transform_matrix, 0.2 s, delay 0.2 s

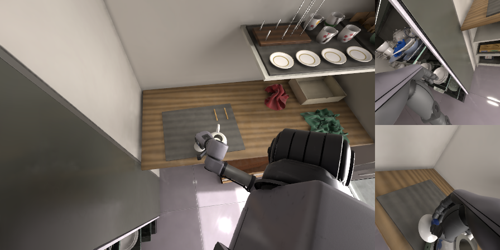R 276 -336 176, 1 1 -100, 82 -58 0, 12, tips 15 33 124, 22 60 126, 5 60 125, -11 40 58, -27 39 53. L 130 281 111, -9 0 -100, -100 0 9, 96, tips 15 12 123, 26 -105 124, 5 -106 125, -16 -106 122, -40 -102 103. Base. Head -60 63. Camera 192 -54 988, 23 -39 -89, -86 -51 0
right matrix: 0.578 0.816 0.008 0.276 0.816 -0.578 0.005 -0.336 0.009 0.004 -1.000 0.176; gripper: 0.012; thumb: 0.015 0.033 0.124; index: 0.022 0.060 0.126; middle: 0.005 0.060 0.125; ring: -0.011 0.040 0.058; little: -0.027 0.039 0.053
left matrix: -0.001 -0.996 -0.088 0.130 -1.000 0.001 -0.001 0.281 0.001 0.088 -0.996 0.111; gripper: 0.096; thumb: 0.015 0.012 0.123; index: 0.026 -0.105 0.124; middle: 0.005 -0.106 0.125; ring: -0.016 -0.106 0.122; little: -0.040 -0.102 0.103
base: 0.000 0.000 0.000
head: -1.040 1.103

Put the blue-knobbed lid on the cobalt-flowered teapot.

right matrix: 0.759 0.651 0.001 0.228 0.651 -0.759 0.001 -0.402 0.001 0.000 -1.000 0.219; gripper: 0.000; thumb: 0.016 0.045 0.120; index: 0.021 0.052 0.123; middle: 0.005 0.054 0.123; ring: -0.011 0.041 0.057; little: -0.027 0.040 0.051
left matrix: -0.001 -0.996 -0.088 0.130 -1.000 0.001 0.000 0.280 0.001 0.088 -0.996 0.111
head: -1.037 1.103
